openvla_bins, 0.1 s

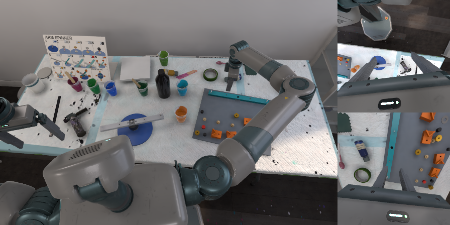R 338 -152 1174, 6 52 85, -22 84 -49, 42. L -428 92 695, 7 51 86, -98 19 -3, 128. Base. Camera 1098, -7 -51 -86

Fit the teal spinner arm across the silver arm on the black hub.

134 133 140 128 128 129 83 128 128 128 128 128 128 255 128 128 128
